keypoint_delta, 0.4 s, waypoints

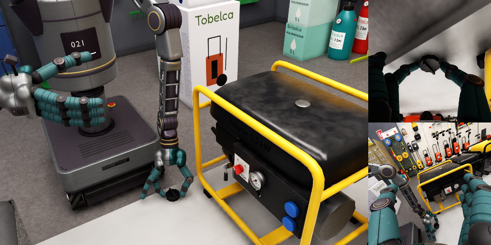R -300 363 815, 94 7 34, 29 35 -89, 202, tips 0 -119 232, 37 116 235, 0 116 235, -37 116 235. L -121 1066 1070, -1 95 -31, 100 -1 -6, 65, tips 0 48 231, 37 -138 226, 0 -45 234, -37 -138 226. Camera 1195, -3 53 85, 100 6 0

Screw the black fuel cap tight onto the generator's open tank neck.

R500500500 L501437498487502507516502502t500472492i500514507m500542486r500514507
